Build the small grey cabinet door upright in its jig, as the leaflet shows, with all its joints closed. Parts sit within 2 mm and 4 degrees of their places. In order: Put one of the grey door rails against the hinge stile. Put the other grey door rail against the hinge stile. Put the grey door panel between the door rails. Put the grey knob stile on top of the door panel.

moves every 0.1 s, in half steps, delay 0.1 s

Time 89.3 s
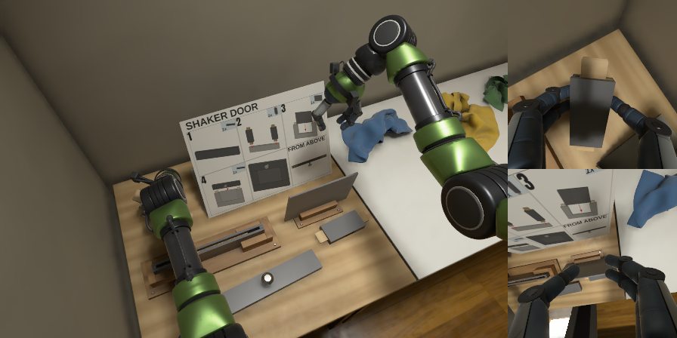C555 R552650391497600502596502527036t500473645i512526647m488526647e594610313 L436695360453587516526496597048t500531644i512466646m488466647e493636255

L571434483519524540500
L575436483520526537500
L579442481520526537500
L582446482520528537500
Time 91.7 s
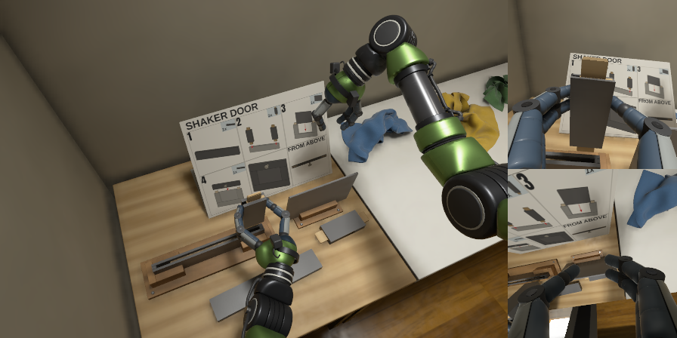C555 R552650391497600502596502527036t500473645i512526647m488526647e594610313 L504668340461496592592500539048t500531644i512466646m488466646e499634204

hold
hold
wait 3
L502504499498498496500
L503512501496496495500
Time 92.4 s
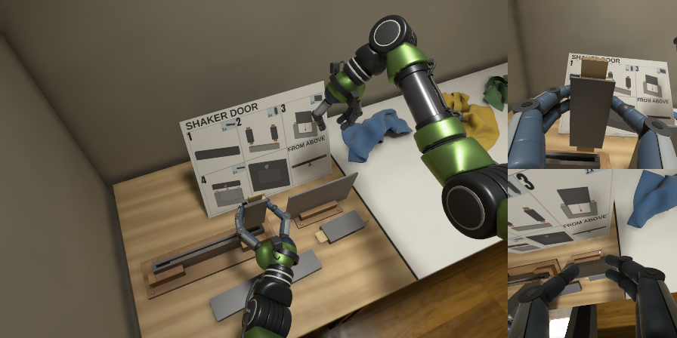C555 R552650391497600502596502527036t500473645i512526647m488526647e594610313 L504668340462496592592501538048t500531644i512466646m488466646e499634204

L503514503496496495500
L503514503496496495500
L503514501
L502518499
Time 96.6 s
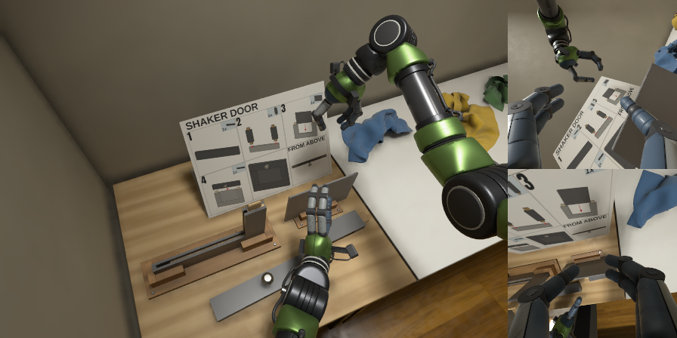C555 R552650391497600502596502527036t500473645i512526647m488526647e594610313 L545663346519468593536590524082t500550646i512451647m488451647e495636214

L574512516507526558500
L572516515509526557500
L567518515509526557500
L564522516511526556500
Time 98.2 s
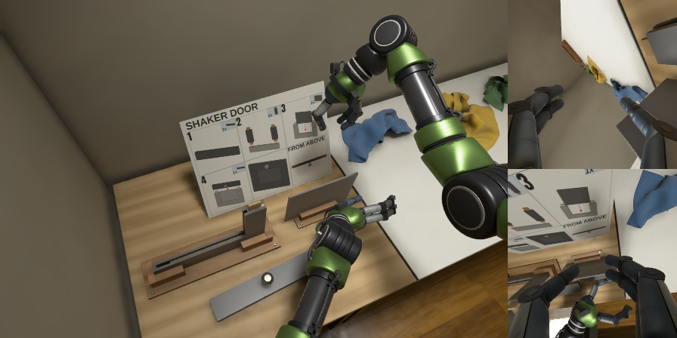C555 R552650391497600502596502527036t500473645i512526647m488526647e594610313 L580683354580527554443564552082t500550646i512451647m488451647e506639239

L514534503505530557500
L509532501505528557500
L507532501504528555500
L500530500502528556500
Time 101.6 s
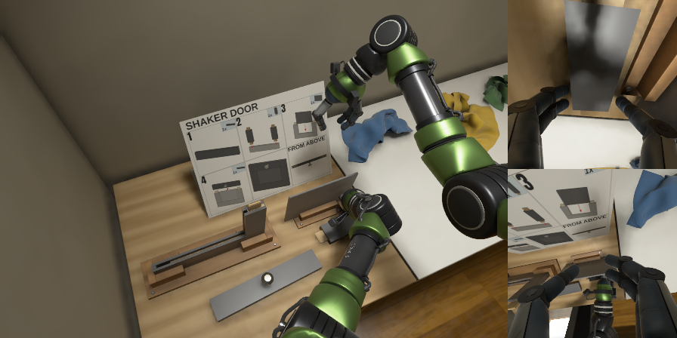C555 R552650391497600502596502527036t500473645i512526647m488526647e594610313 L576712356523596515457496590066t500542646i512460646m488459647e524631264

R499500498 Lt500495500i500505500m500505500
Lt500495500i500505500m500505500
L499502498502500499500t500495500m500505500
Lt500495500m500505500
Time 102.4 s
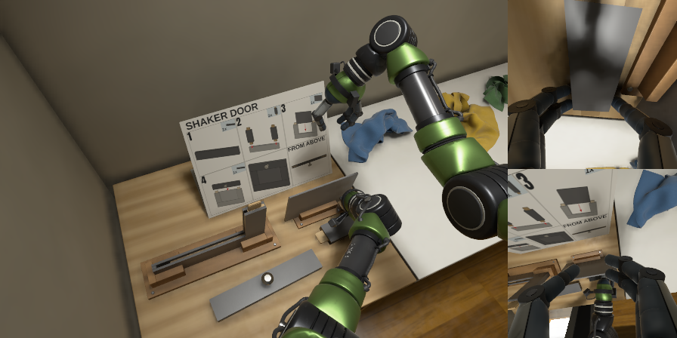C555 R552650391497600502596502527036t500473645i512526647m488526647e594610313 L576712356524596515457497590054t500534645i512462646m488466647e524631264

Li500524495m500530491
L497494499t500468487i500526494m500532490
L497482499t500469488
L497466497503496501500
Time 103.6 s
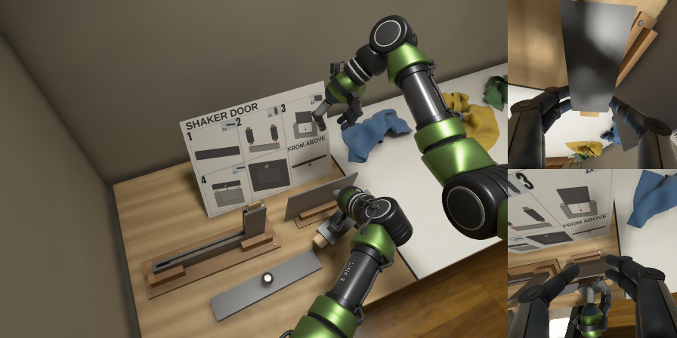C555 R552650391497600502596502527036t500473645i512526647m488526647e594610313 L565690350520592534435487575048t500531644i512465646m488466647e514637248

L415424458528460494500
L412430457530462494500
L410434458532462493500
L408440459533464495500
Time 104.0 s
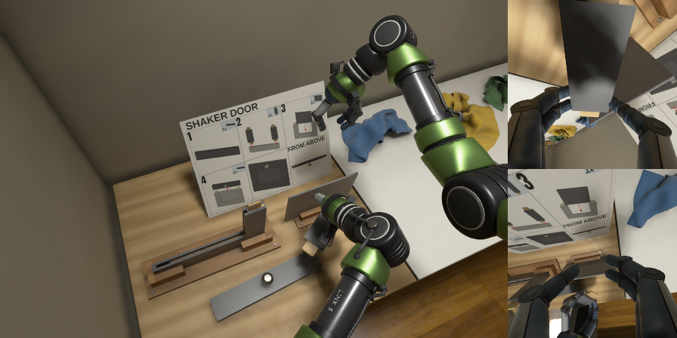C555 R552650391497600502596502527036t500473645i512526647m488526647e594610313 L551677344514584552419479556048t500531644i512465646m488466647e505639237

L406444460534466494500
L404448459534466494500
L402452459536468493500
L400456460536468493500
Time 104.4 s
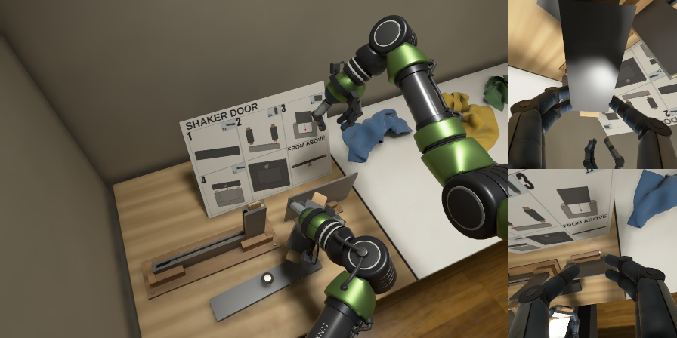C555 R552650391497600502596502527036t500473645i512526647m488526647e594610313 L535668338505572569409474534048t500531644i512465646m488466647e496638225

L398462461537468495500
L397468462539470494500
L393474463539470494500
L391478464541472493500
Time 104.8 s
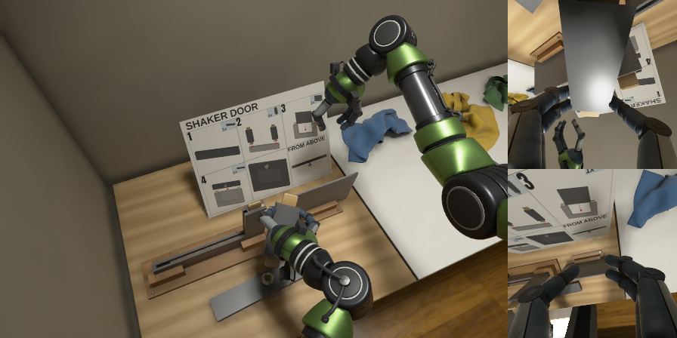C555 R552650391497600502596502527036t500473645i512526647m488526647e594610313 L518661332494556582404474511048t500531644i512465646m488466647e489635213

L387482466541474495500
L385488466541474495500
L384494467542476497500
L381500466544476496500
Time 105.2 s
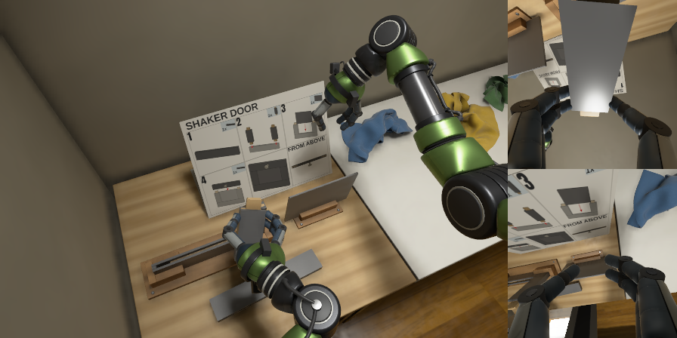C555 R552650391497600502596502527036t500473645i512526647m488526647e594610313 L499657327483536591403477491048t500531644i512465646m488466647e486631201

L379504467544478496500
L375508469544480496500
L374512469545480498500
L374520469545482498500
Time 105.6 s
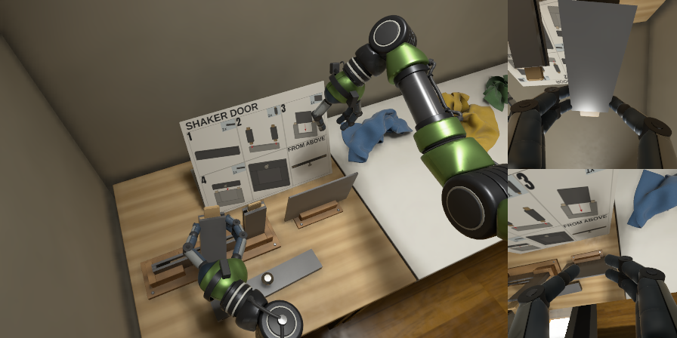C555 R551650391497600502596502527036t500473645i512526647m488526647e594610313 L478657323472513595405484474048t500531644i512465646m488466647e495629192

L374526471546484500500
L385530475543488499500
L404530480539490499500
L431528486532494499500
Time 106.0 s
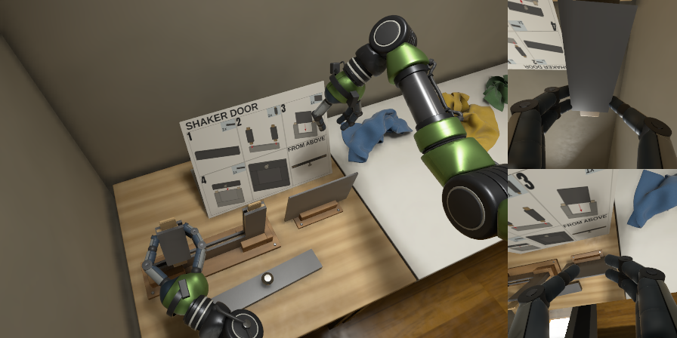C555 R552650391497600502596502527036t500473645i512526647m488526647e594610313 L457660318463489592408493462048t500531644i512465646m488466647e511631197

L457522490523496499500
L475514493515496500500
L488508497511498500500
hold
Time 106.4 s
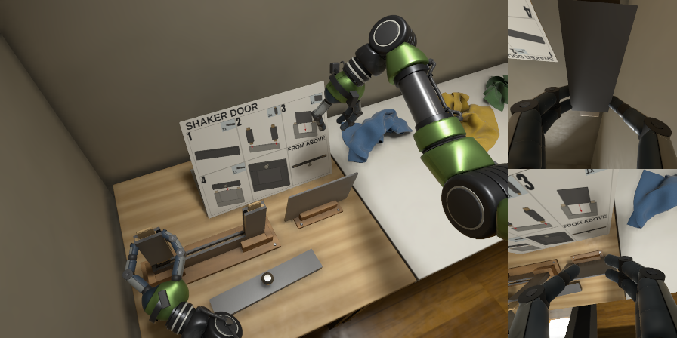C555 R552650391497600502596502527036t500473645i512526647m488526647e594610313 L448664316461475589409499459048t500531644i512465646m488466647e515634206

L499502498504498500500
hold
hold
hold
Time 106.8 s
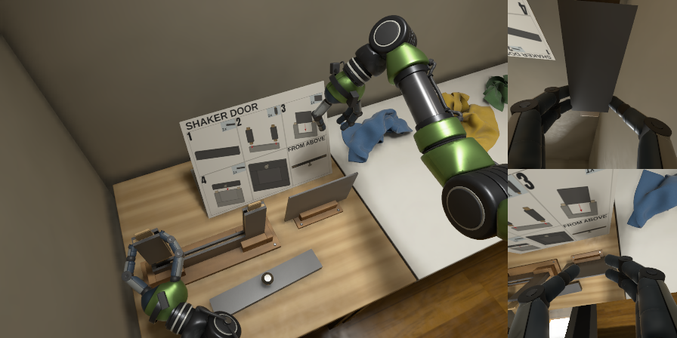C555 R552650391497600502596502527036t500473645i512526647m488526647e594610313 L447665316460472587409500458048t500531644i512465646m488466647e514634207

hold
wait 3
L498504496499502503500
L498512494498506505500t500469489
L498516494
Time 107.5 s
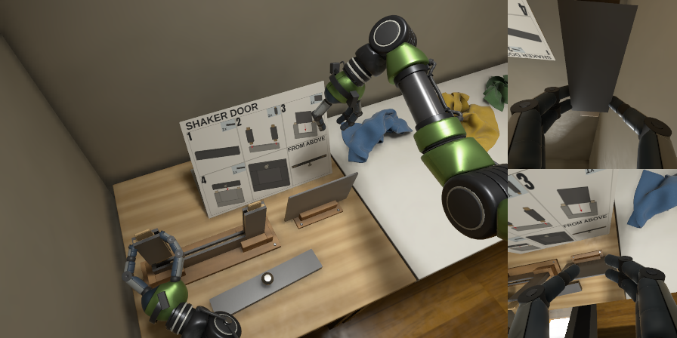C555 R552650391497600502596502527036t500473645i512526647m488526647e594610313 L447665316460472588409500459048t500531644i512465646m488466647e514634207

L500514496497506503500
L501516497
L501518497
L499522498
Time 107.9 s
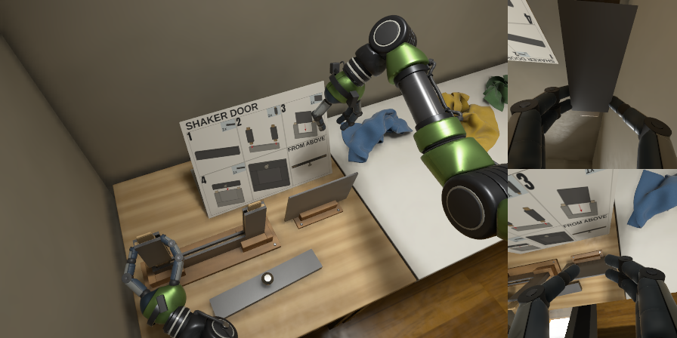C555 R552650391497600502596502527036t500473645i512526647m488526647e594610313 L447668316464473589408497461048t500531644i512465646m488466647e515635209

L499526498
L499528498
L501530497
L501528497
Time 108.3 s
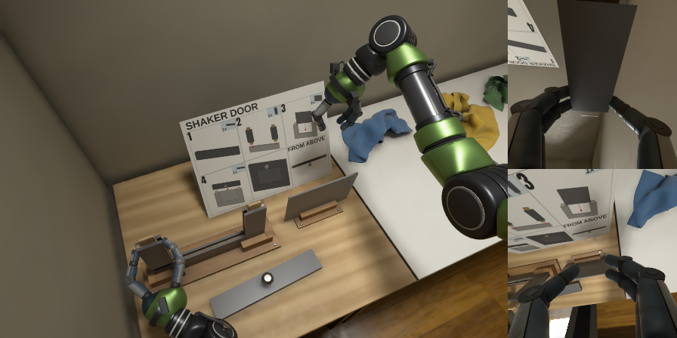C555 R552650391497600502596502527036t500473645i512526647m488526647e594610313 L447673316464473589408497461048t500531644i512465646m488466647e514635211

L502520499
L502512499
hold
hold
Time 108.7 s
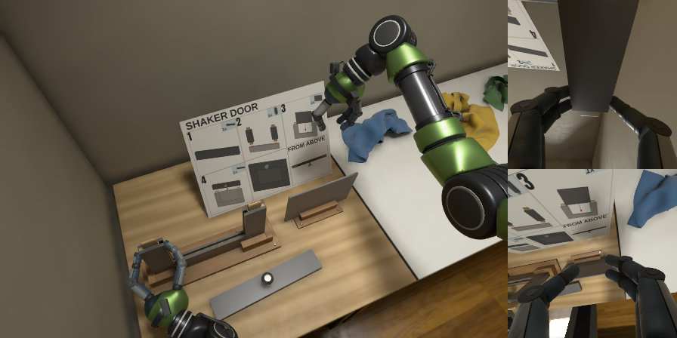C555 R552650391497600502596502527036t500473645i512526647m488526647e594610313 L447676316464473589408497461048t500531644i512465646m488466647e513636214

hold
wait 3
R501498497508500508500 L501500497t500484496i500513497m500517496
R503498497514502518500 L501498497t500501500i500501500m500501500
R505502496520504526500 Lt500501500i500499500m500499500
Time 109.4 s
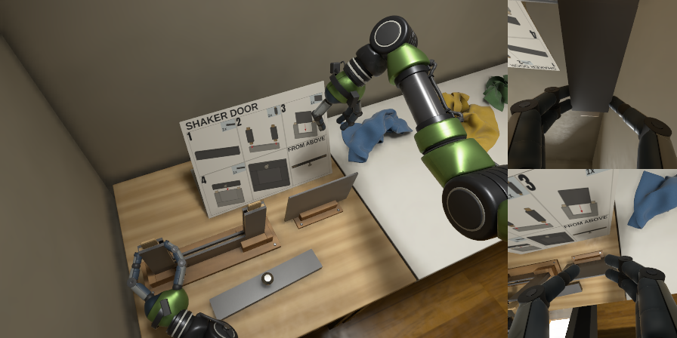C555 R551650391495600504596504527036t500473645i512526647m488526647e594610312 L447676316464473589408497461049t500531645i512465646m488465647e513636214

R504502494524506531500 Lt500502500i500497500m500497500
R504504494528508534500 Lt500503500i500496500m500496500
R504506494528510536500 L500498496t500509500i500492500m500492500
R504508494530514535500 L502500490t500517501i500487501m500487500
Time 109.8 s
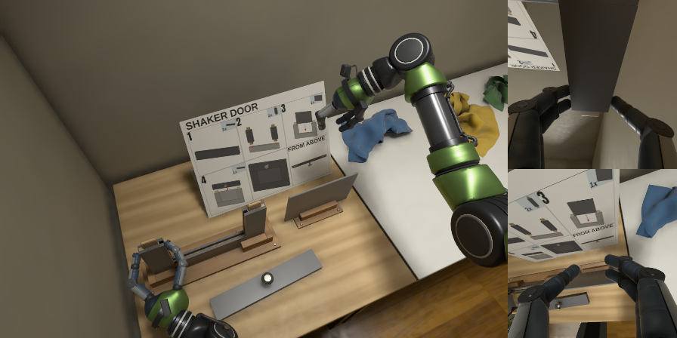C555 R551650391478596518595517525036t500473645i512526647m488526647e599618305 L447676316464473589408497461056t500535645i512462646m488462647e513636214

R502510495530516535500 L507502482t500514501i500490501m500490500
R501512493530520535500 L512506473i500494500
R501514493529522533500 L516508467
R499516492529526531500 L519508468499498503500
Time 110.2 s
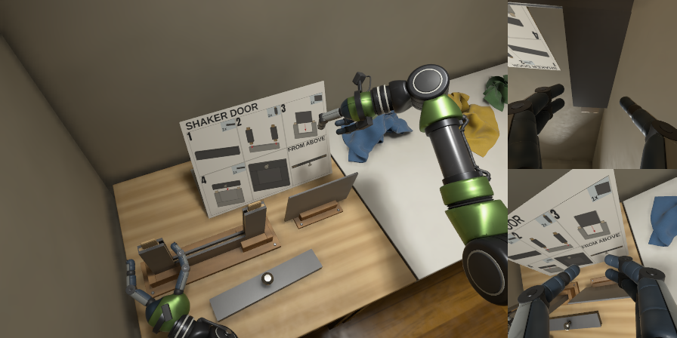C555 R551652391463586536593532520036t500473645i512526647m488526647e604627293 L448677313464473589408497461081t500549646i512451647m488452647e514636212

R497518493528528529500 L522508471496496506500
R496520491525530528500 L525506478490494513500
R496520491524532527500 L529502486486492519500
R496520491524536525500 L527500491482490523500
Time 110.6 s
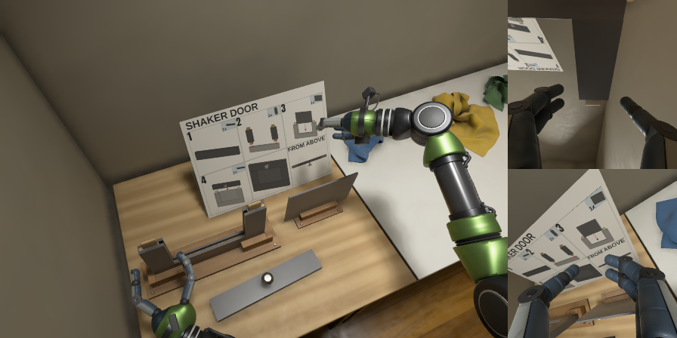C555 R551655390457572554589545511036t500473645i512526647m488526647e607633279 L452678309463474589409492459082t500550646i512451646m488451647e514635209

R496520491521538524500 L525500493479490522500
R495520489519540520500 L524502494477488523500
R494518487517542519500 L524504496477490523500
R494518487514544518500 L530506498477490523500
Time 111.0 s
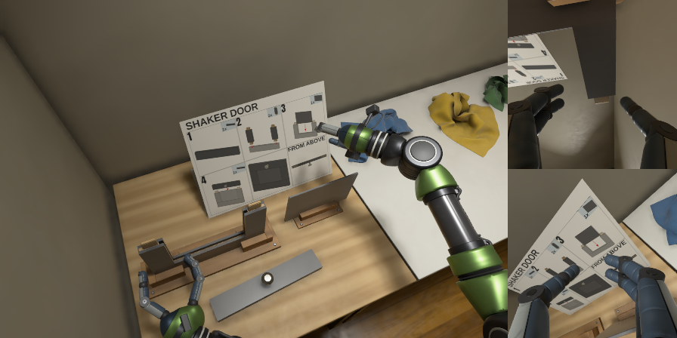C555 R550658389462559571583555499036t500473645i512526647m488526647e608637267 L456679308460480589414475456082t500550646i512451646m488451647e512634206

R494518487512546517500 L538510497476492521500
R494518487508546514500 L550512496476492521500
R494516485503548512500 L560516494476492521500
R495514483500548511500 L569520492476492521500
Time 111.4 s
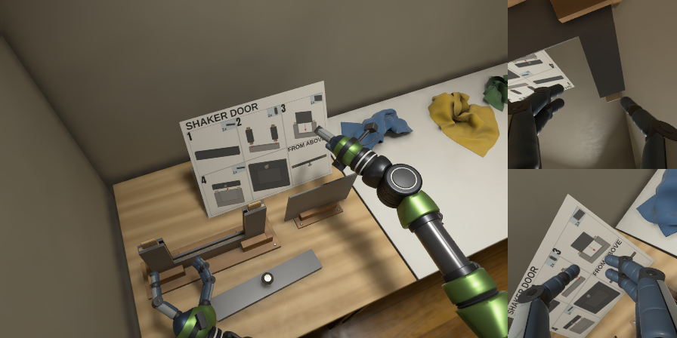C555 R549661388477552582575563482036t500473645i512526647m488526647e608638260 L462681307457488590420459456082t500550646i512451646m488451647e507634204

R494512481498548510500 L572520491476494521500
R495508478493548509500 L563518490479496518500
R495504478488546507500 L551514491484496513500
R496502476483546507500 L534510492490498511500
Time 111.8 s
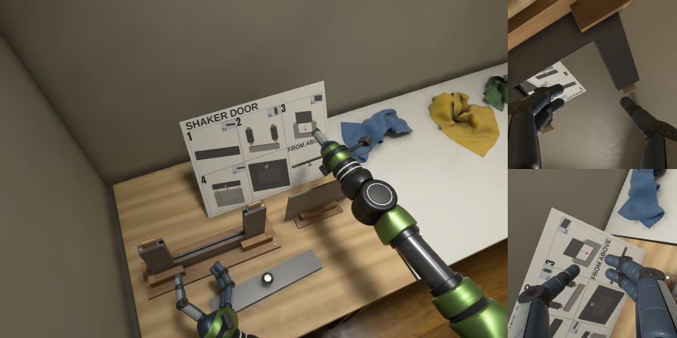C555 R548663385497553585563567461036t500473645i512526647m488526647e607638258 L473684306455495589427444460082t500550646i512451646m488451647e496634206

R497502473480544504500 L521506493492498508500
R496500469476540504500
R497496468470538502500 L505500496497500503500
R498496466464534502500 L503500497
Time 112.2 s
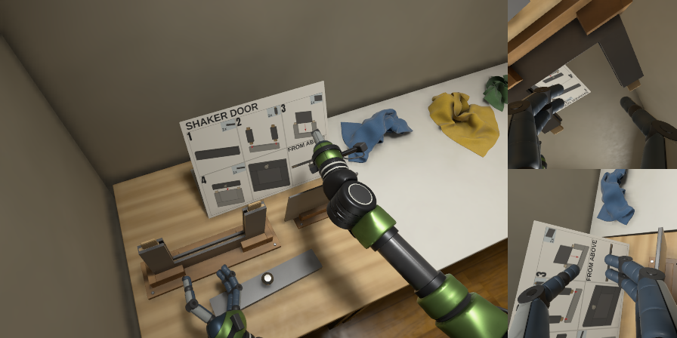C555 R548663381515563577549562439036t500473645i512526647m488526647e603637260 L476685305454497589430440461082t500550646i512451646m488451647e493635208

R500494465461530501500
R500494465457524501500 L501500497500500500500
R500494465456520499500 L502498499
R502498464454514498500
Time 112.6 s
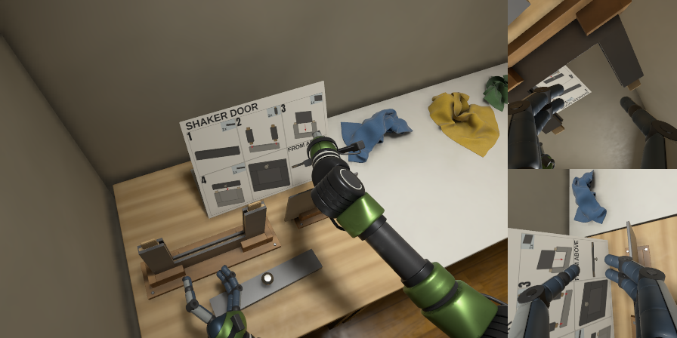C555 R548663375526578557537547420036t500473645i512526647m488526647e598636264 L477686305454497589431439462082t500550646i512451646m488451647e493635208

R502500464452508499500
R503506466452504499500
R504512470451498497500
R504520474455496497500
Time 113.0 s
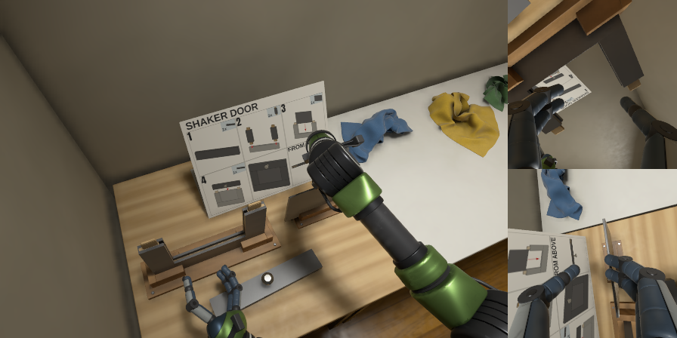C555 R548664369529590533533523409036t500473645i512526647m488526647e594634269 L477685305454497589431439462082t500550646i512451646m488451647e493635208

R505526481462494497500
R502526488471494499500
R503526492480494500500
R503520497487496499500
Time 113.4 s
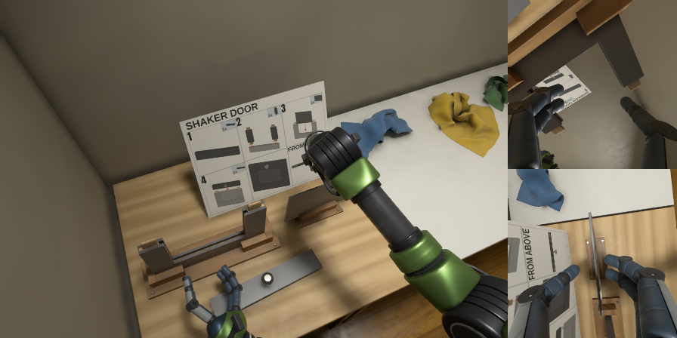C555 R548669366530594515536503407036t500473645i512526647m488526647e591632274 L477685305454497589431439462082t500550646i512451646m488451647e493635208

R503516497491498499500
R501510497
hold
hold
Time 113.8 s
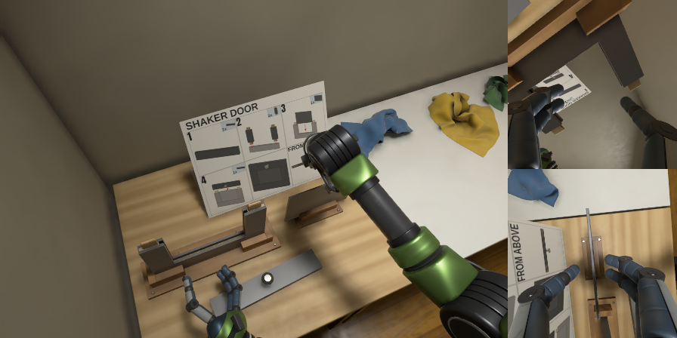C555 R549671366530595510538498407036t500473645i512526647m488526647e591632276 L477685305454497589431439462082t500550646i512451646m488451647e493635208

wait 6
L504498498
hold
hold
hold
R504524498498498501500t500503500i500496500m500496500
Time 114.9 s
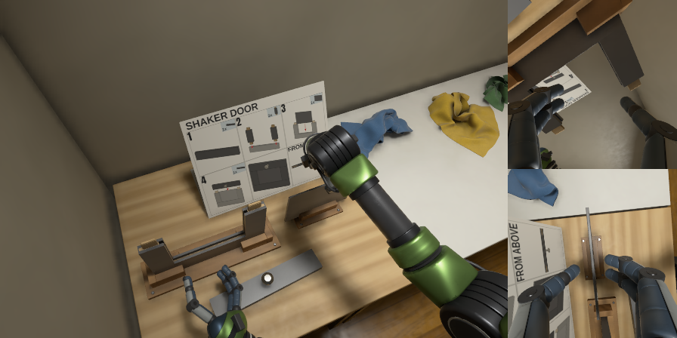C555 R549672366530595510538498407036t500473645i512526647m488526647e591632276 L477685305454497589431439462082t500550646i512451646m488451647e492635208

R504550498t500504500i500495500m500495500
R504568498i500495500m500495500
R504564498t500504501i500495500m500495500
R504550498t500504501i500495500m500495500
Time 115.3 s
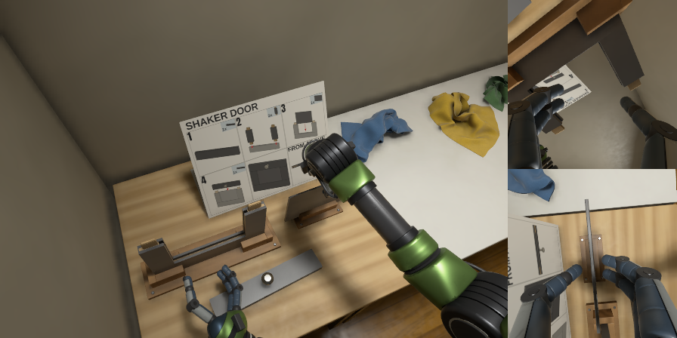C555 R549679366530595509538497408028t500477645i512521647m488521647e591632276 L477685305454497589431439462082t500550646i512451646m488451647e492635208

R504532498t500504500i500495500m500495500
R501516497t500506500i500495500m500495500
R501506497t500506500i500495500m500495500
Rt500505500i500495500m500495500
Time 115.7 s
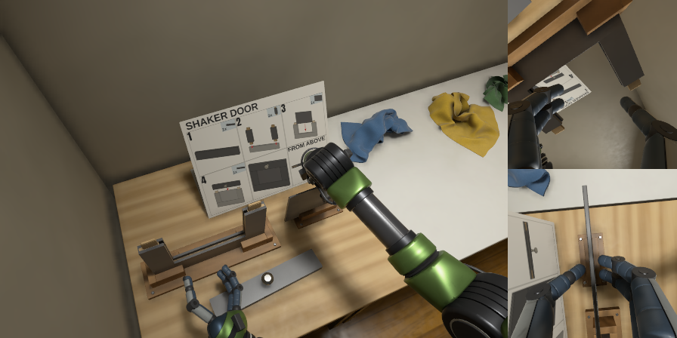C555 R549685366530595509538497408017t500482646i512516647m488516647e592632275 L477685305454497589431439462082t500550646i512451646m488451647e492635208

Rt500506500i500495500m500495500
Rt500506500i500495500m500495500
Rt500506500i500495500m500495500
Rt500506500i500495500m500495500
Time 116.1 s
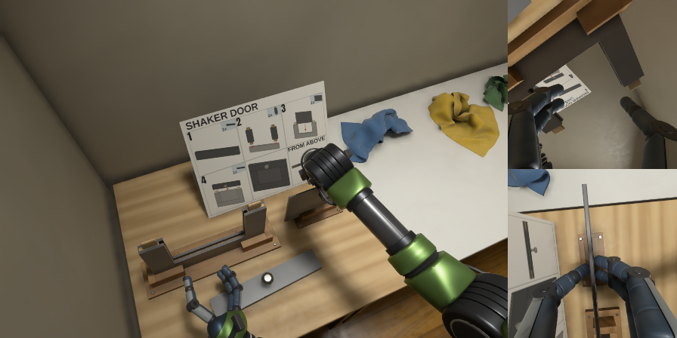C555 R549685366529595510538497408005t500489646i512511647m488511647e592632275 L477685305454497589431439462082t500550646i512451646m488451647e492635208

Rt500501499i500499499m500499499
Rt500513493i500490495m500490495
Rt500524485i500481490m500481490
Rt500531479i500475486m500475486
hold
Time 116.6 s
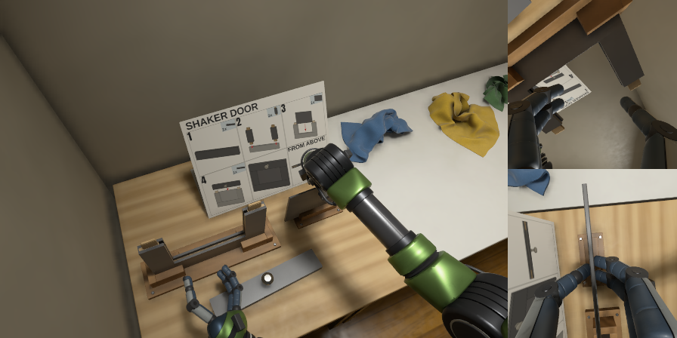C555 R549685366529595510538497408000t500492644i512509646m488509646e592632275 L477685305454497589431439462082t500550646i512451646m488451647e492635208

R502490499t500528481
R502478499t500528482
R500462500
R500446500
R487428501
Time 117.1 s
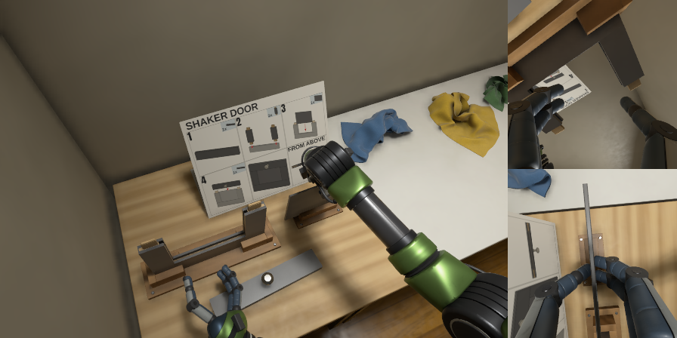C555 R549683366530595510538497408000t500493644i512509646m488509646e592632275 L477685305454497589431439462082t500550646i512451646m488451647e492635208

R469410504502500499500
R444402500
R418406492504500498500
R400416480
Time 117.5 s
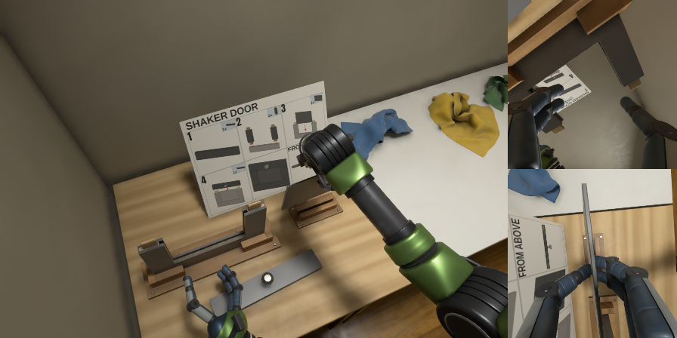C555 R545670366530595510538498408000t500493644i512509646m488509646e588630278 L477685305454497589431439462082t500550646i512451646m488451647e492635208

R390426471 L501500497
R385434465502498499500
R382438459
R383442455
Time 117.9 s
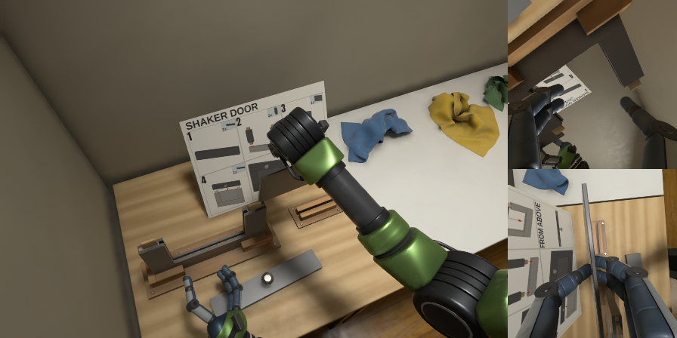C555 R527657363530595512539499408000t500493644i512509646m488509646e577625282 L477686305454497589431439462082t500550646i512451646m488451647e492635208

R385442451
R388442448
R389440445
R392436442498502501500
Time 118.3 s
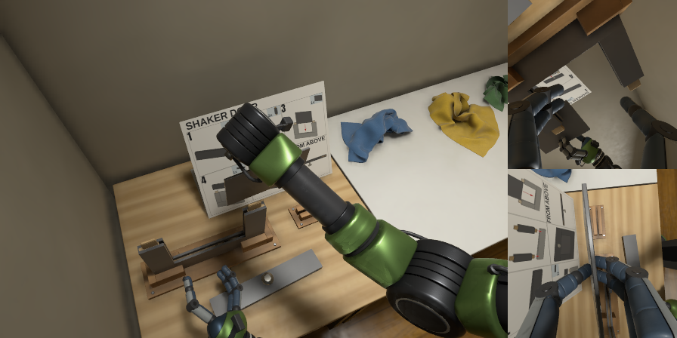C555 R508648355531594512539499408000t500493644i512509646m488509646e565618283 L477686305454497589431439462082t500550646i512451646m488451647e492635208

R394434437
R399432432496502502500
R404432428
R417438429496500502500t500527483i500475486m500475486
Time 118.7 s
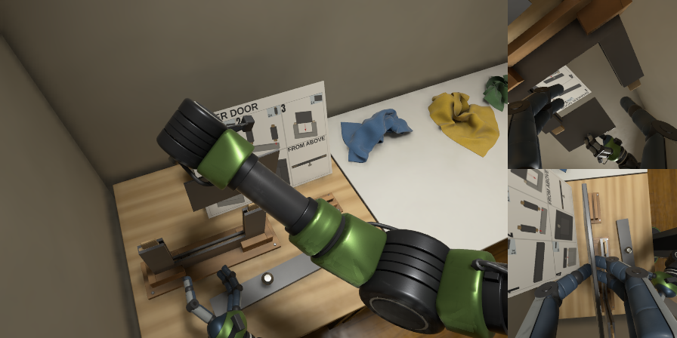C555 R489637346531595511538498408000t500493644i512509646m488509646e552608282 L477686305454497589431439462082t500550646i512451646m488451647e492635208

R432448433496500500500
R453466442494502501500
R470482454
R486496467
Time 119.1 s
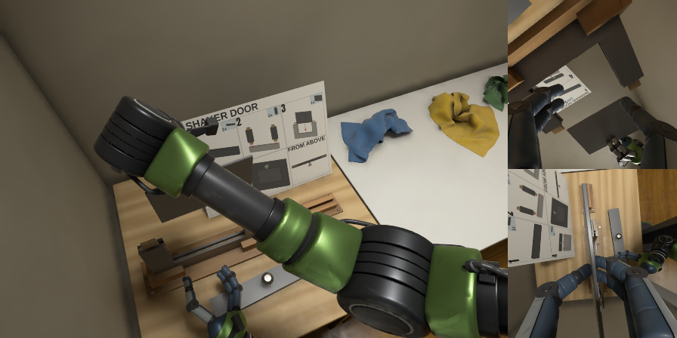C555 R476629335531595509538496408000t500493644i512509646m488509646e542599279 L477686305454497589431439462082t500550646i512451646m488451647e492635208

R495502478
R501504487498500501500
hold
R503500497
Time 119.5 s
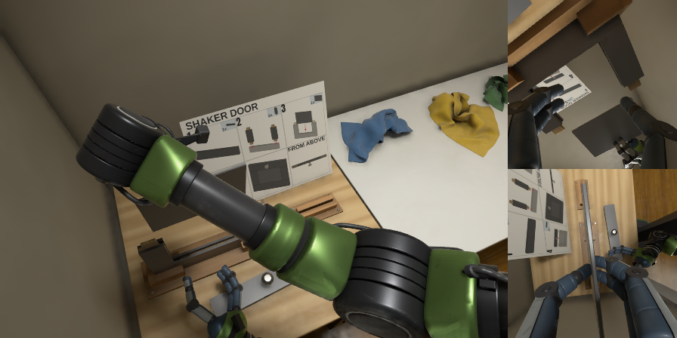C555 R474629330530595507538495407000t500493644i512509646m488509646e541598278 L477686305454497589431439462082t500550646i512451646m488451647e492635209

hold
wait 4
R506506499496502502500
R509514501492502501500
R510518502490502502500
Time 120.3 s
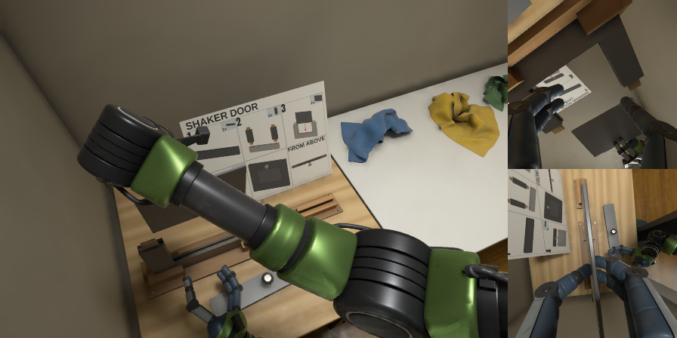C555 R474629330530595506537494407000t500493644i512509646m488509646e541598278 L477686305454497589431439462082t500550646i512451646m488451647e492635208

R510516502492502501500
R507522501494502502500
R507530501497502503500
R506532499
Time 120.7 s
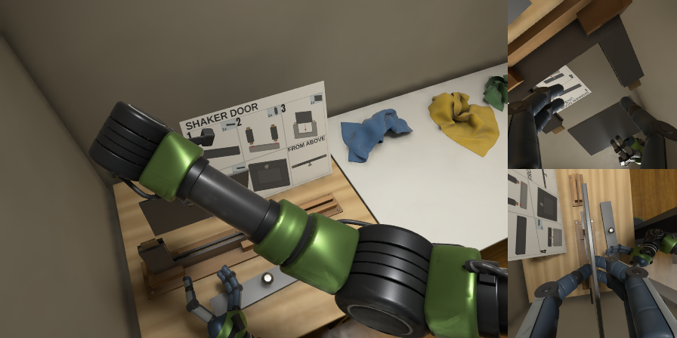C555 R475633331529596501536490407000t500493644i512509646m488509646e542599279 L477686305454497589431439462082t500550646i512451646m488451647e492635208

R504526498499500503500
R503516497
hold
Rt500526484i500474485m500474485
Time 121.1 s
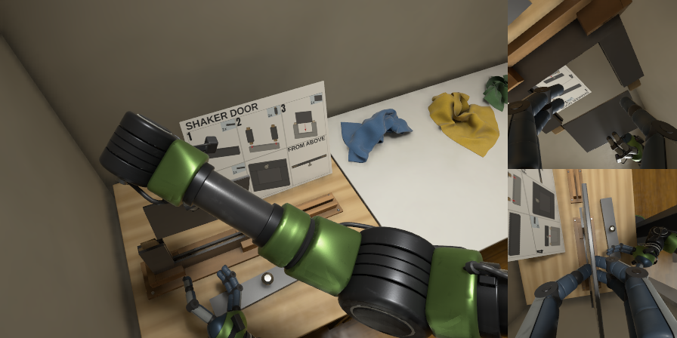C555 R476638331528596500536489407000t500493644i512509646m488509646e543600279 L477686305454497589431439462082t500550646i512451646m488451647e492635208

hold
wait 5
R502500499
R502502499
R501508497
